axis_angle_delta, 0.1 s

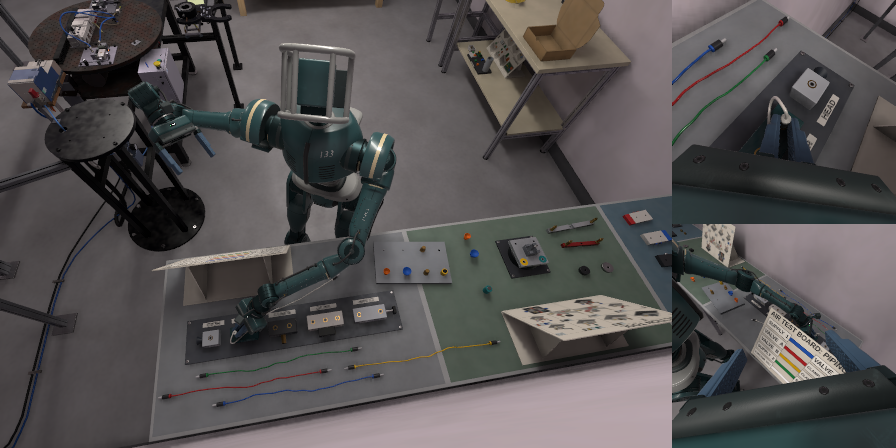R 331 -262 1361, 35 74 -58, 93 -19 32, 110. L 669 -60 920, 58 -41 -70, -57 -82 0, 12. Base. Camera 768 309 2099, -46 -15 -88, -35 94 3

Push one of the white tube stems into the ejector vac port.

right position: -0.1 0.0 0.0
left position: 0.2 0.1 0.4; rotation: 0.28 -0.72 0.64 0.3; gripper: 0.0
base: 0.0 0.0 0.0
